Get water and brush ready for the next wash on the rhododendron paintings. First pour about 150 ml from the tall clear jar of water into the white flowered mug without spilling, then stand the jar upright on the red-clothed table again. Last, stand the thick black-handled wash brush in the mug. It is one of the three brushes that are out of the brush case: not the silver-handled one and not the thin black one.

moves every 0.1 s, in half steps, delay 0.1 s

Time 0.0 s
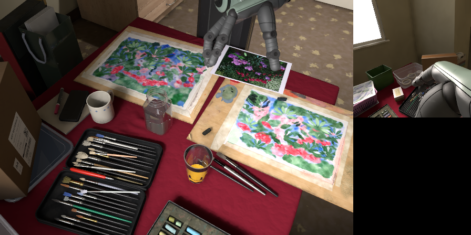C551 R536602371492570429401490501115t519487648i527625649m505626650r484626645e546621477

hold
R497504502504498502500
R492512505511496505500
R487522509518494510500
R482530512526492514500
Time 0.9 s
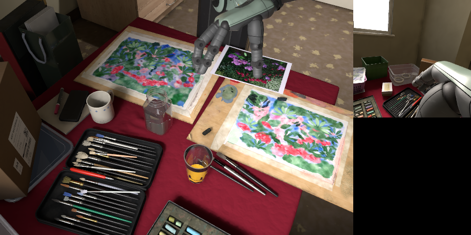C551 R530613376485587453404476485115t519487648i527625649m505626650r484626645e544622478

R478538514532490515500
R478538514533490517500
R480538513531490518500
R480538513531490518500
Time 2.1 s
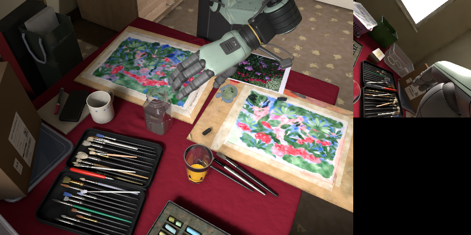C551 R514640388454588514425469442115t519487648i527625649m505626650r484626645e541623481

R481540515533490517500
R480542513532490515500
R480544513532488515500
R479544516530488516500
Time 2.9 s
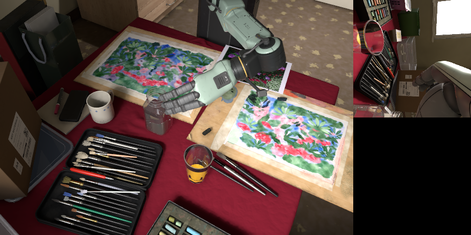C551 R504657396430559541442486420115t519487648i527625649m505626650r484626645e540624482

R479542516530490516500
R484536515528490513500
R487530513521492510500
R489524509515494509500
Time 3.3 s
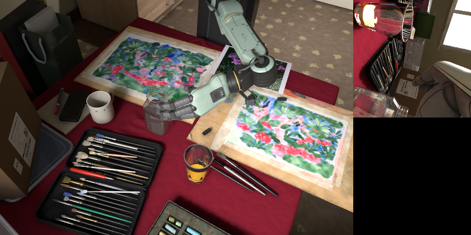C551 R500665399422541546448497414115t519487648i527625649m505626650r484626645e539624482

R492514505511496505500
R497506502
hold
hold
R500502500
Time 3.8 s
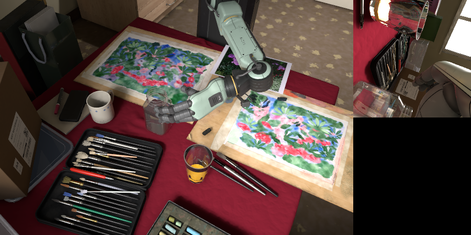C551 R499667400420537547450500413115t519487648i527625649m505626650r484626645e539624482

R493520504t500503501i500497501m500497500r500497500
R486542507t500508502i500496501r500494500
R476560511t500501500i500499500m500499500r500499500
R471566514t500502500i500498500m500497500r500498500
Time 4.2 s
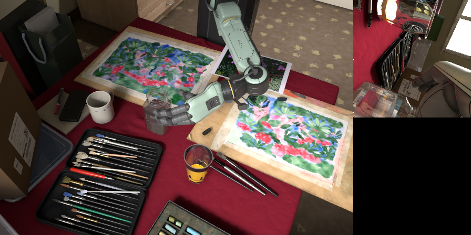C551 R496675401420537547450500414111t520493649i527622650m505623650r484622645e539624482

R469560518t500503500i500495500m500494500r500496500
R469548518t500506500i500493500m500491500r500493500
R469536518t500505500m500495500
R472526516t500504500i500496500m500495500r500495500
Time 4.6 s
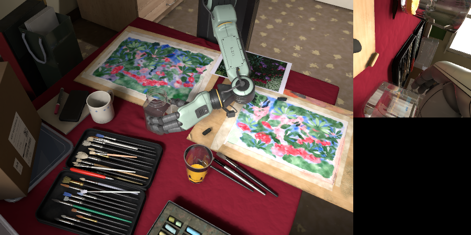C551 R489686405420537547450500414099t520497649i527615650m505615650r484617645e537624483

R485514510t500505500i500496500m500495500r500495500
Rt500511501i500494501m500496500
Rt500501500i500499500m500499500r500499500
Rt500501500i500498500m500498500r500497500
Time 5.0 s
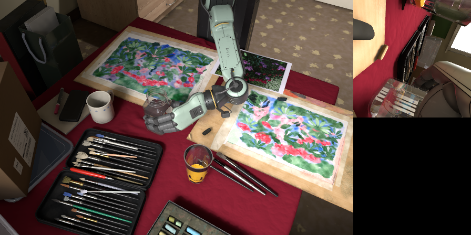C551 R487688407420537547450500414087t520505649i527610650m505611650r484612645e536624484

Rt500502499i500497499m500495500r500495500
Rt500503500i500496500r500495500
Rt500504500i500495500m500495500r500495500
Rt500505500i500494500m500495500r500495500
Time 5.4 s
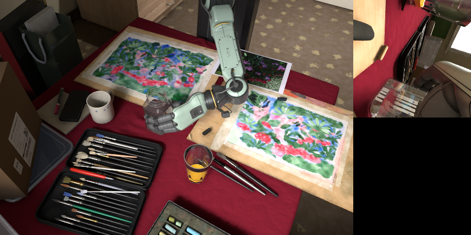C551 R487688407420538546450500413081t520506649i527606650m505606650r484607645e536624484

Rt500504500m500495500r500495500
Rt500499500i500499500m500495500r500495500
Rt500512500i500493500m500497500r500499500
Rt501528498i500485500m500493499r500497500
Rt503543493i500477498m500489498r500495500
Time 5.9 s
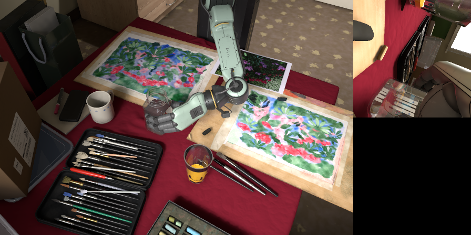C551 R487688406420538547450500413075t520509649i527602650m505603650r484603645e536624484

R500500500r500494500
Rt503543492i499475497m500486498
hold
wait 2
R497476499497500499500
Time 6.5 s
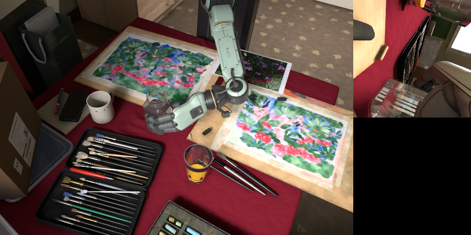C551 R487688407420538547450501413073t520510649i527602650m505602650r484603646e536624484

R490456499495502496500
R475448495490506488500t498542492i500475497m500487498r500494499
R460452493484508479500
R451454491479510475500
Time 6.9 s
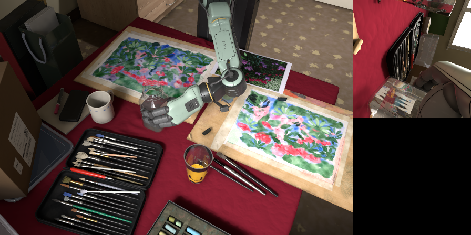C551 R482679405426549546447500415073t524510649i527602650m505602650r484601645e534626489

R450460492478510474500
R450466492478510474500t496543491
R450470492478510474500
R450476492478510474500
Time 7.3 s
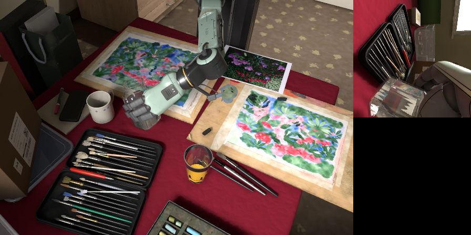C551 R471673404443571542440498420073t523510649i527602650m505602650r484601645e530626491

R448484494478510474500t496542491m501488498r501494500
R448492494476510475500
R449496495476510475500
R452498496479510475500
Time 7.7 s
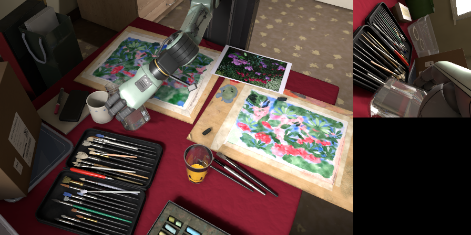C551 R461673402462587532433499425073t521510649i527602650m506602650r484602645e526626491

R456498495481508479500
R465500497485506481500
R474498498488504486500
R487496499494504494500
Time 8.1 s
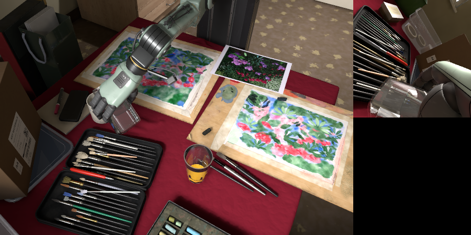C551 R453674401478595523430501429073t520510649i527602650m506602650r484602645e522625489

R497494499497502499500
Rt503545490i499472496m500484497r500494500
hold
hold
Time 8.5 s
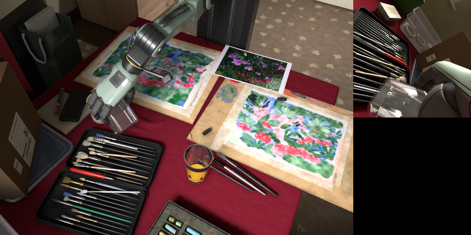C551 R453674401478595523429500430073t522510649i527602650m505602650r484602646e522625489

hold
hold
hold
hold
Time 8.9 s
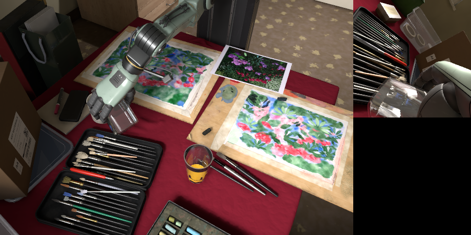C551 R453674401478595523429500430073t523510649i527602650m505602650r484601646e522625489

hold
hold
hold
R500498500488500489500
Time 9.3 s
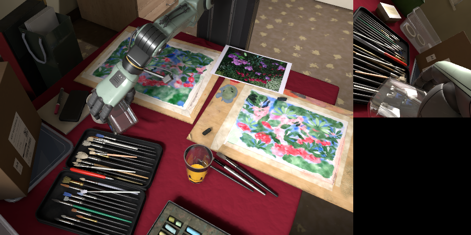C551 R453674401478595523429500430073t523510649i527602650m505602650r484601646e522625489

R500500500476500478500
R498492504474500474500
R496484505474500474500
R497480507472500473500
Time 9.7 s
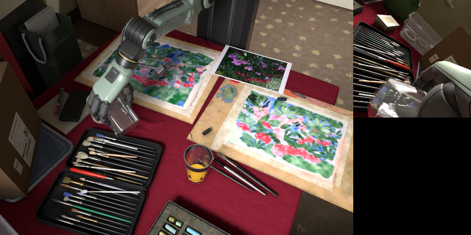C551 R453674400496600505429500429073t523510649i527602650m505602650r484601646e521626493

R496476505474500474500
R496480505482502483500
R498488504492502491500
R499494503497500495500
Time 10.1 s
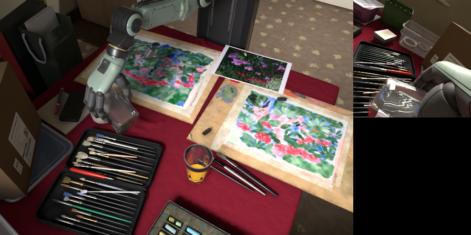C551 R453671400510599491429500430073t523510649i527602650m505602650r484601646e520626496

R498492501496500498500
R499492503495500496500
hold
R499494503498500497500
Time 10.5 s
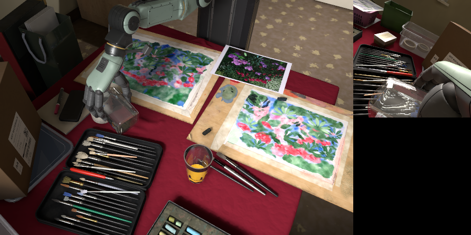C551 R453671400512599488429500429073t523510649i527602650m505602650r484601646e520626496

R498494501498500497500
R502498499503500505500
R505504497512500514500
R507510496520500520500
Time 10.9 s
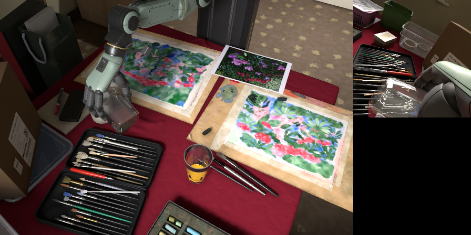C551 R453672400508599491429500429073t523510649i527602650m505602650r484601646e520626496

R506512494525500524500
R506512494526500526500
R504506495525500527500
R503498498526500526500
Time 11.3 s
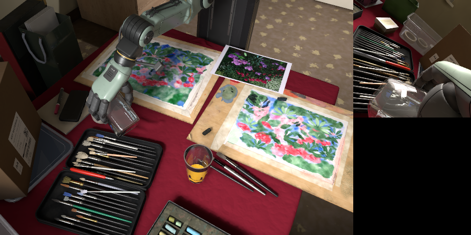C551 R453675400489599511429500430073t523510649i527602650m505602650r484601646e521626492

R503490501525500524500
R501490502515500516500
hold
hold
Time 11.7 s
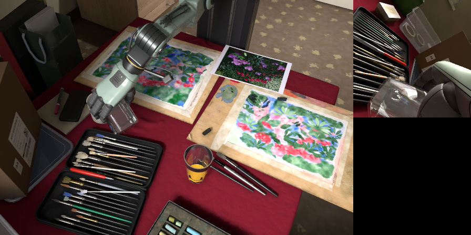C551 R453674401477595523429500430073t523510649i527602650m505602650r484601646e522625489

hold
hold
hold
hold
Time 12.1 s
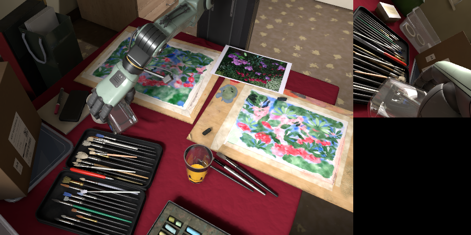C551 R452674401478595523429500430073t523510649i527602650m505602650r484601646e522625489

hold
hold
hold
R512494492505496508500
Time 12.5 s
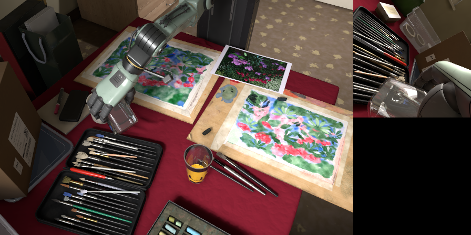C551 R452674401478595523429500430073t523510649i527602650m505602650r484601646e522625489

R522492486513494516500
R529490479519492521500
R533490478521490525500
R537494480521490525500
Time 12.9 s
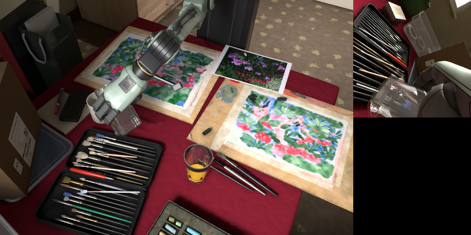C551 R457673397462587533433499425073t523510649i527602650m505602650r484601646e524624485

R541496485521490525500
R545502492521490525500
R549508501522490526500
R554514513522490526500t499546490m500484497r500494499
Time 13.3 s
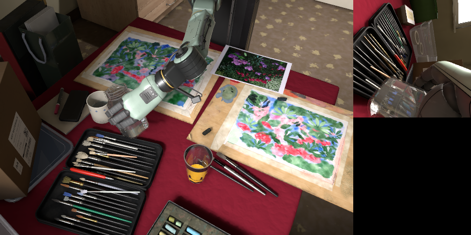C551 R466673396443571542439499420073t523510649i527602650m505602650r484601646e528624483

R559520521521488525500
R562526529521490525500
R564528532521490525500
R560528533520492523500
